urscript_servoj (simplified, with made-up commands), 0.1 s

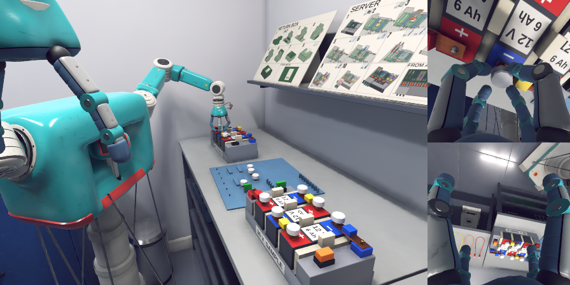R joints 122 88 -86 88 -61 116 121, 385 -419 1276, 0 0 -100, 0 100 0, 126, tips 0 -73 123, 72 0 123, 0 72 123, -72 0 123. L joints 58 121 -78 108 -71 68 12, 272 604 990, -1 1 -100, 97 24 -1, 33, tips 0 24 123, 22 0 123, 0 -23 124, -23 0 124. Torso joints 457. Base. Camera 587 -578 1341, -27 91 -32, 96 26 -7
right: servoj([2.1295, 1.5329, -1.5075, 1.5414, -1.0719, 2.0163, 2.1037])
right: rq_move(0)
right: set_thumb([0.000, -0.073, 0.123])
right: set_index([0.072, 0.000, 0.123])
right: set_middle([0.000, 0.072, 0.123])
right: set_ring([-0.072, 0.000, 0.123])
left: servoj([1.0037, 2.1164, -1.3658, 1.8870, -1.2330, 1.1815, 0.2037])
left: rq_move(187)
left: set_thumb([0.000, 0.024, 0.123])
left: set_index([0.022, 0.000, 0.123])
left: set_middle([0.000, -0.023, 0.124])
left: set_ring([-0.023, 0.000, 0.124])
set_torso([0.457])
set_base([0.000, 0.000, 0.0000])

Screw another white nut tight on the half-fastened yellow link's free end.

right: servoj([2.1247, 1.5211, -1.5102, 1.5357, -1.0734, 2.0107, 2.1055])
left: servoj([1.0630, 2.0959, -1.4180, 1.8670, -1.2441, 1.1873, 0.7296])
left: rq_move(189)
left: set_thumb([0.000, 0.023, 0.123])
left: set_index([0.023, 0.000, 0.123])
left: set_ring([-0.023, 0.000, 0.123])
set_torso([0.459])
